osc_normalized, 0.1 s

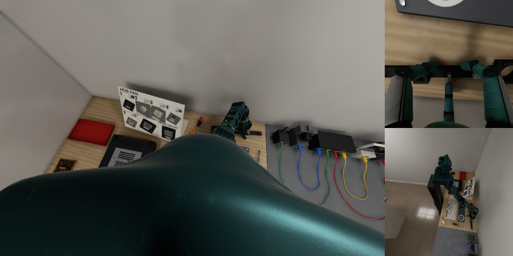R 478 -239 868, 0 0 -100, 42 91 0, 58, tips 0 -38 153, 32 18 153, -32 19 153. Base. Camera 89 10 1691, 40 7 -91, 17 -99 0

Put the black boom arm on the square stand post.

[-0.002, 0.000, -0.020, 0.000, 0.000, 0.000, 0.22, 0.000, 0.000, 0.000, 0.000, 0.000, 0.000, 0.000, 0.000, 0.000, 0.000, 0.000, 0.000]
